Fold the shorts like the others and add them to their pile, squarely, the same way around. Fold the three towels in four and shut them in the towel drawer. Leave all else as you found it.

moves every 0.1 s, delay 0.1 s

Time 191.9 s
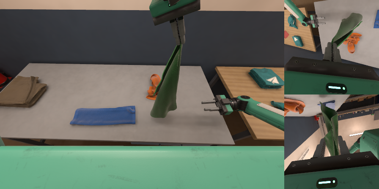C555 R592641330401513500500500400036e658584251 L532546334542591500413541526003e420487306 E500554

hold
hold
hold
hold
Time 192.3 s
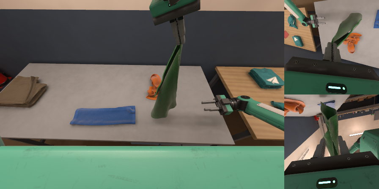C555 R592641330401513500500500400036e658584251 L532546334542591500413541526003e420487306 E500554

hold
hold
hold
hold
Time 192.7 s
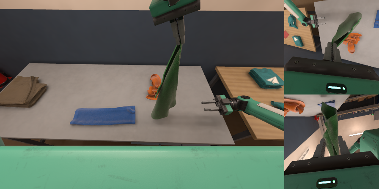C555 R592641330401513500500500400036e658584251 L532546334542591500413541526003e420487306 E500554

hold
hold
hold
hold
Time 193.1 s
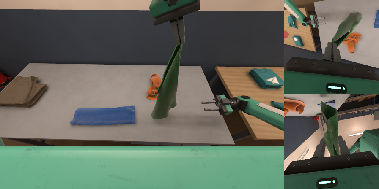C555 R592641330401513500500500400036e658584251 L532546334542591500413541526003e420487306 E500554

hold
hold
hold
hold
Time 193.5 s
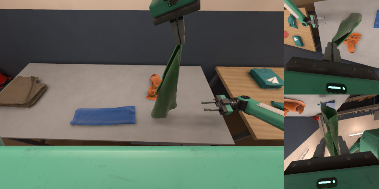C555 R592641330401513500500500400036e658584251 L532546334542591500413541526003e420487306 E500554

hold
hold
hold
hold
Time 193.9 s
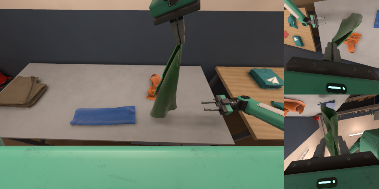C555 R592641330401513500500500400036e658584251 L532546334542591500413541526003e420487306 E500554

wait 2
R484501502500496501500e493518506
R469502505500493503500e487533511
R461504506500491503500e482541513
R462503507500491503500e479542514
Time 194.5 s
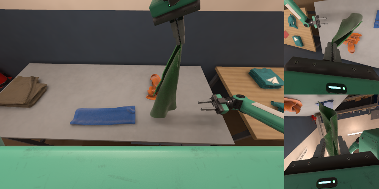C555 R585642332401511495505500400036e655591254 L532546334542591501412541526003e420487306 E500554

R463503506500491503500e478537517
R463503505500491503500e478529522
R464503506500492503500e478524525
R466503506500492503500e478521524
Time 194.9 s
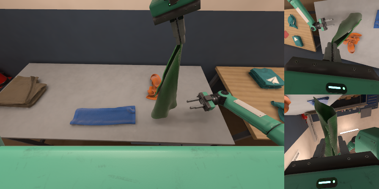C555 R568644335402506480520500402036e644608263 L532546334542591500413541526003e420487306 E500554

R478501503500495502500
hold
R499499498
hold
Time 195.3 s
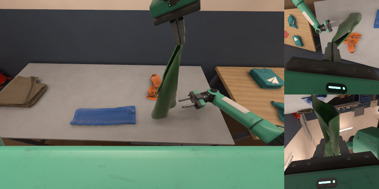C555 R561645336403504474526500403036e641612266 L532546334542591500413541526003e420487306 E500554

R499499499
hold
hold
hold
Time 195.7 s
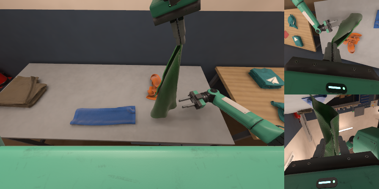C555 R561645336403504474526501403036e641612266 L532546334542591500413541526003e420487306 E500554

hold
hold
hold
hold
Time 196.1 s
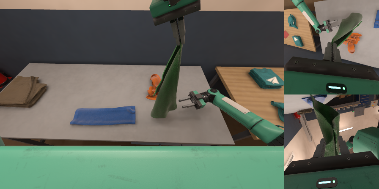C555 R561645336403504474526501403036e641612266 L532546334542591500413541526003e420487306 E500554

hold
hold
hold
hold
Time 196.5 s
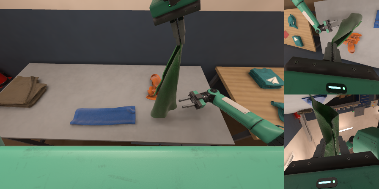C555 R561645336403504474526501403036e641612266 L532546334542591500413541526003e420487306 E500554

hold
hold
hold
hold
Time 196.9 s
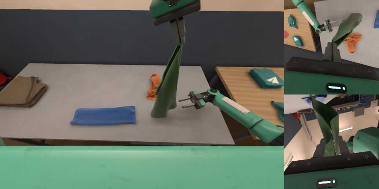C555 R561645336403504474526501403036e641612266 L532546334542591500413541526003e420487306 E500554

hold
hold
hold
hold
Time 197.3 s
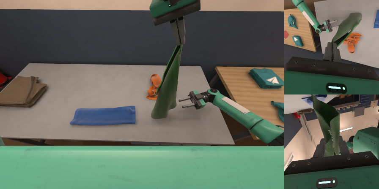C555 R561645336403504474526501403036e641612266 L532546334542591500413541526003e420487306 E500554

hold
R490500496500500500506
R481501493
R477502491
R477502491
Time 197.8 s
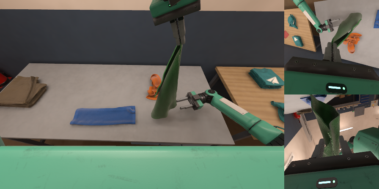C555 R556645335403503474526500403042e640613266 L532546334542591500413541526003e420487306 E500554

R477502492
R479501493499500500500e496505504
R487500495
R495499498
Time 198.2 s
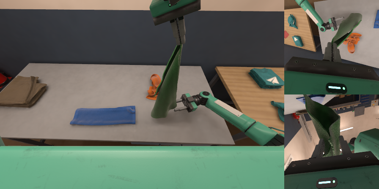C555 R547646332403503474526500403042e638615266 L532546334542591500413541526003e420487306 E500554

hold
hold
hold
R499499499500500500460
R499499499500500500460
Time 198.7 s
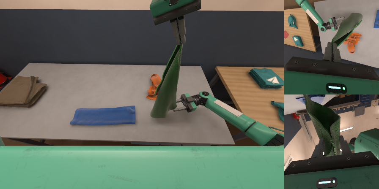C555 R547646332403503474526500403033e638615266 L532546334542591500413541526003e420487306 E500554

R499499499500500500466
hold
hold
hold
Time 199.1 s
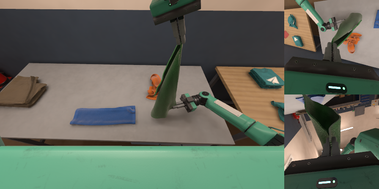C555 R547646332403503474526500403004e638615266 L532546334542591500413541526003e420487306 E500554

hold
hold
hold
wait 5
R508496497501501495500 L495500496497494500500
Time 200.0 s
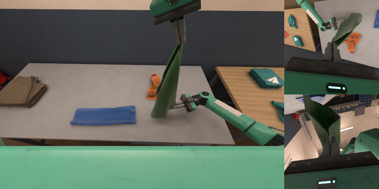C555 R547646332403503474526500403004e638615266 L532546334542591500413541526003e420487306 E500554

R516493496502502490500 L492501494494489500500
R520491495503502488500 L490502493494486500500e492500499
R519491495503502489500 L490503492494486500500e491504502
R519490496503503489500 L489505493493486500500
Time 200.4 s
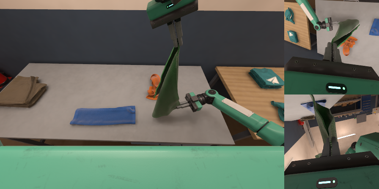C555 R554644330404517477523499403004e644608263 L529547332542591500410542509003e418486305 E500554

R519490497502503489500 L489506494493486500500
R520490496502503489500 L490506494494486500500
R519490495502503489500 L490506493494486500500
R518489494502503488500 L490507492493486500500e493501499
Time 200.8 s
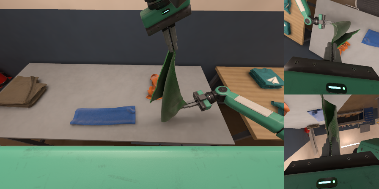C555 R562640329407533483518499402004e652597259 L525550330542591500410542486002e414485303 E500554

R518488495502503488500 L490507492493486500500e492505503
R518488495502503489500 L489508494493486500500
R518488495502503489500 L489509494493486500500
R518487494501503488500 L490510492494486499500
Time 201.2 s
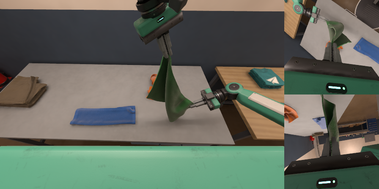C555 R571635327414549488514500401004e657585254 L522554327542591499416539463002e411486302 E500554

R519486493501503488500 L490511492494486499500
R519486493501503488500 L488513493493486499500e492503500
R518486493501503488500 L488514493493487499500e490508504
R517485494500503489500 L489516493494487500500e493505502
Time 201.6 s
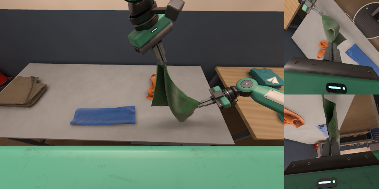C555 R579630325423564493509500400004e661573249 L517559325544590499426536443002e407485300 E500554

R517485493500503489500 L489517493493486500500e496501498
R518484492501503488500 L490516493493486499500e497498496
R517484492501503488500 L490516492494486499500e495502500
R516484492501503488500 L490517491494486500500e494506504
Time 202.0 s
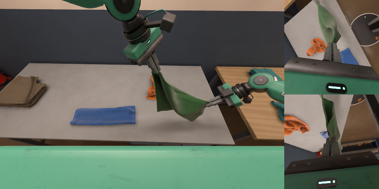C555 R587624322435576497504500400004e662561244 L514567322545589499439530426002e405486299 E500554

R514483493501503488500 L490519492493486499500e497504502
R514482493500502488500 L491519493493486499500e500499499
R514482492500501487500 L491519493493486500500e503496498
R514482492500501487500 L492520492493486500500
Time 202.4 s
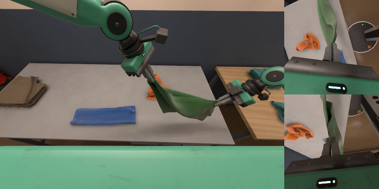C555 R594616319452588500501500400004e663551238 L510576319546589499459521411002e404486299 E500554

R513482492500500487500 L492520492494486500500
R512481492500500486500 L492521491494487500500
R511480492500500486500 L492522491493487499500
R511479492500500486500 L492524492493486499500
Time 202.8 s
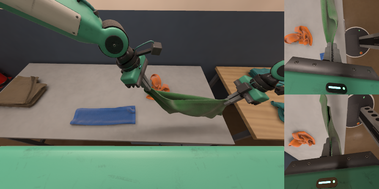C555 R599609317468595500500500400004e662548236 L507584317546589500475513404002e406484298 E500554

R511479492499500487500 L493525492493486500500
R511479491499500487500 L494525492493486500500
R510480492500500487500 L494523492494487500500
R505487495500500492500 L495514494497492500500
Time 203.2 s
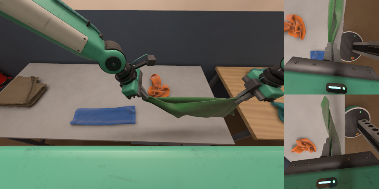C555 R605599313489599500501500400004e662548236 L505597313547588500497501400002e415482299 E500554

R501495497 L497504497499497500500
R499498498
hold
hold
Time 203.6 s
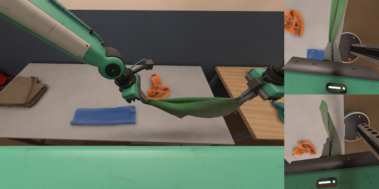C555 R605598313491600499501499400004e662548236 L505598313547588500500500400002e417481299 E500554

hold
hold
hold
R499499499
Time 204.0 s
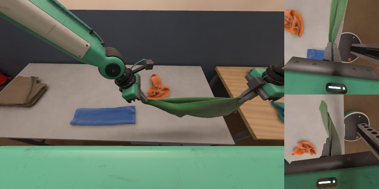C555 R605598313491600499501499400004e662548236 L505598313547588500500500400002e417481299 E500554

hold
hold
hold
hold
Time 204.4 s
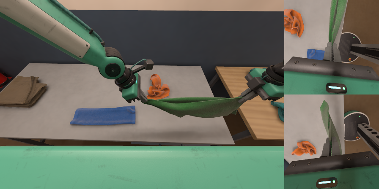C555 R605598313491600499501499400004e662548236 L505598313547588500500500400002e417481299 E500554

hold
hold
hold
hold
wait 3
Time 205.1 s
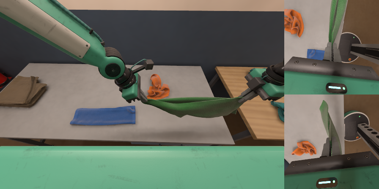C555 R605598313491600499501499400004e662548236 L505598313547588500500500400002e417481299 E500554

hold
hold
hold
hold
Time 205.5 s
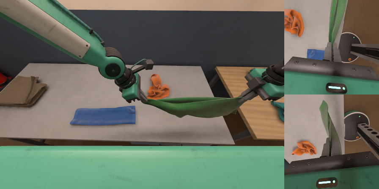C555 R605598313491600499501499400004e662548236 L505598313547588500500500400002e417481299 E500554

hold
R499499499500501499509
hold
R499499499500500500509
hold
R501498498
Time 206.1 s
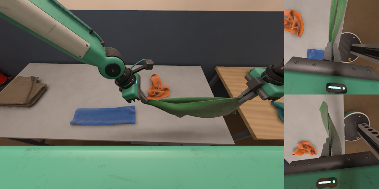C555 R605598313492600499500499400005e662549237 L505598313547588500500500400002e417481299 E500554

R503497498
R504496499
R504496499
R503496498
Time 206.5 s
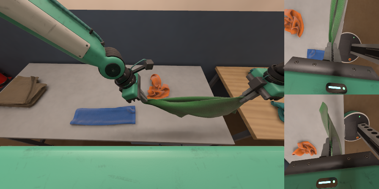C555 R607598313491600499500499400005e662547236 L505598313547588500500500400002e417481299 E500554

R502496498
R501497499
hold
R500499499
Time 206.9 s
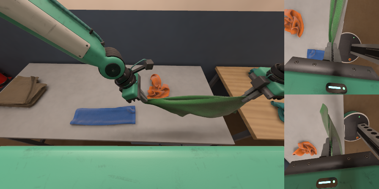C555 R608597313491600499500499400005e662546235 L505598313547588500500500400002e417481299 E500554

hold
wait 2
R502498499500500499509
R504497499
hold
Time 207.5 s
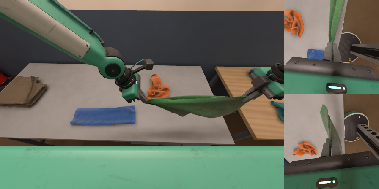C555 R609597313492600499500499400005e662546234 L505598313547588500500500400002e417481299 E500554

R501498498500500500509
R500499498
hold
hold
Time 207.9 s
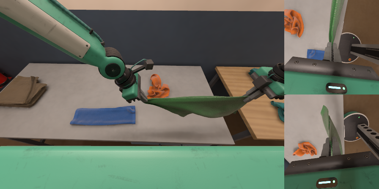C555 R609596313491600499500499400005e662545234 L505598313547588500500500400002e417481299 E500554

hold
hold
hold
R502498499
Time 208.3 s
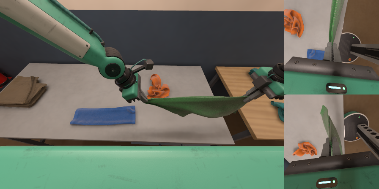C555 R609597313491600499500499400005e662545234 L505598313547588500500500400002e417481299 E500554

R504497499
hold
hold
hold
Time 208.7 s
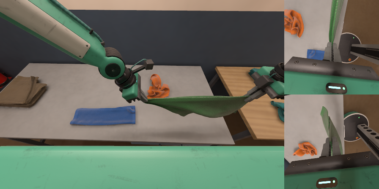C555 R610596313491600499500499400005e662544233 L505598313547588500500500400002e417481299 E500554

hold
R503498499
R505497499
hold
hold
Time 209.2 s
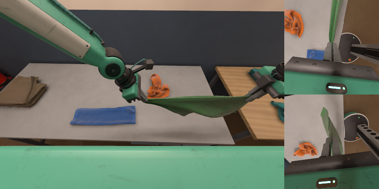C555 R611596313491600499500499400005e662543232 L505598313548588500500500400002e417481299 E500554

R501499498
hold
hold
hold
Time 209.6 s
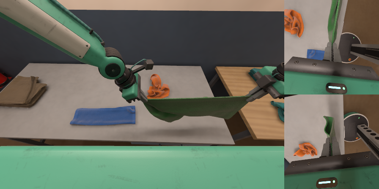C555 R612596313491600499500499400005e662542232 L505598313547588500500500400002e417481299 E500554

hold
hold
R501498499
R503497499
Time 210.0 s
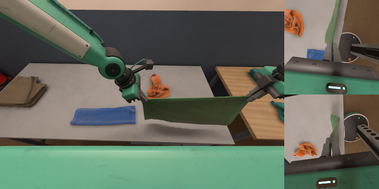C555 R612596313492600499500499400005e662542232 L505598313547588500500500400002e417481299 E500554

R503497499
hold
hold
hold
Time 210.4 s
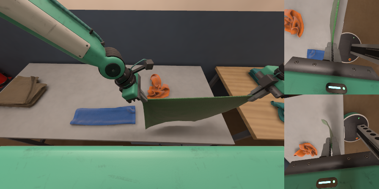C555 R613595313491600499500499400005e662542231 L505598313547588500500500400002e417481299 E500554

hold
hold
hold
hold
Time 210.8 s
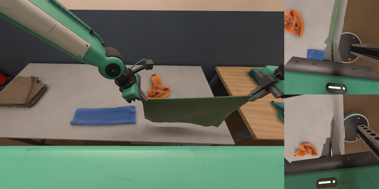C555 R613595313491600499500499400005e662542231 L505598313547588500500500400002e417481299 E500554

hold
hold
hold
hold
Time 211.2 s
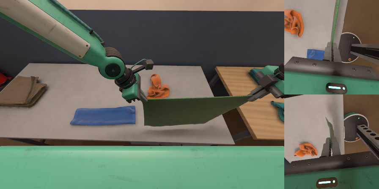C555 R613595313491600499500499400005e662542231 L505598313547588500500500400002e417481299 E500554

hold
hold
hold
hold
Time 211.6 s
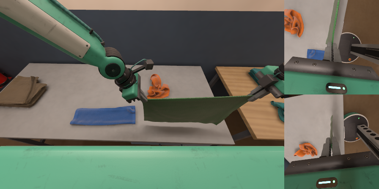C555 R613595313491600499500499400005e662542231 L505598313547588500500500400002e417481299 E500554

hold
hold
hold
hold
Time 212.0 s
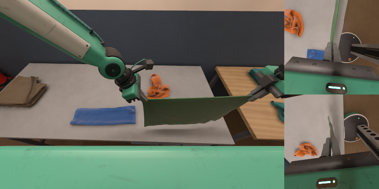C555 R613595313491600499500499400005e662542231 L505598313547588500500500400002e417481299 E500554

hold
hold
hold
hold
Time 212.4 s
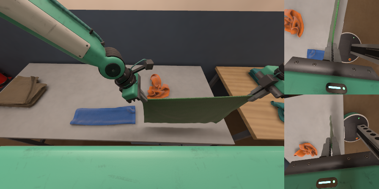C555 R613595313491600499500499400005e662542231 L505598313547588500500500400002e417481299 E500554

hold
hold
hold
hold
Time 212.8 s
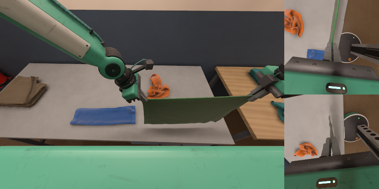C555 R613595313491600499500499400005e662542231 L505598313547588500500500400002e417481299 E500554

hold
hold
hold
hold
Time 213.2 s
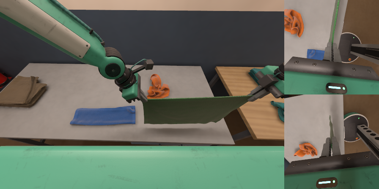C555 R613595313491600499500499400005e662542231 L505598313547588500500500400002e417481299 E500554

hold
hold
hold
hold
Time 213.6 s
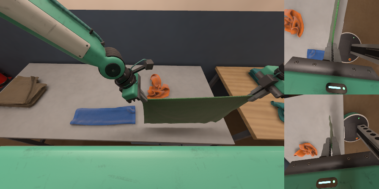C555 R613595313491600499500499400005e662542231 L505598313547588500500500400002e417481299 E500554

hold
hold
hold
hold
